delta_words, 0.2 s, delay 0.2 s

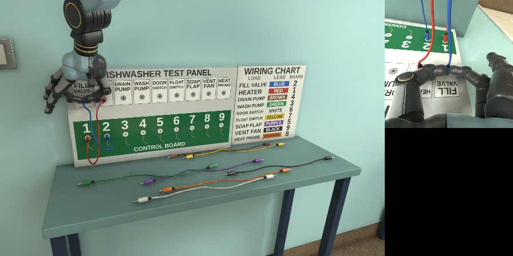R -331 211 801, -28 88 37, -88 -9 -47, 5, tips 0 -17 158, 30 94 176, 0 11 162, -30 94 176. Camera 450, 1 34 94, 100 -3 0

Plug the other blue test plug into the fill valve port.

R right 3 down 7 near 13 tipaway 1 tipleft 1 close 4t500502499i500530481m500495497r500530481
